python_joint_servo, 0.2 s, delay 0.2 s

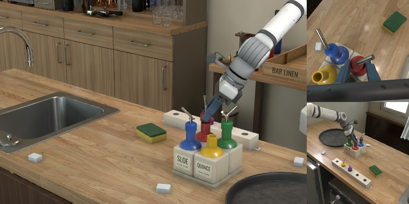R joints 9 37 78 144 -50 73, 727 -213 159, 24 -50 -83, -89 -45 1, 31. Torso joints 506. Base. Camera 1950 439 693, -78 -53 -34, -56 83 -1
arm.servo_j([0.166, 0.638, 1.360, 2.519, -0.878, 1.279])
arm.gripper.move(0.031)
torso.move(0.506)
base.move(0.000, 0.000, 0.000)

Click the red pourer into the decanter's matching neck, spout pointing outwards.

arm.servo_j([0.165, 0.651, 1.370, 2.508, -0.863, 1.298])
arm.gripper.move(0.000)
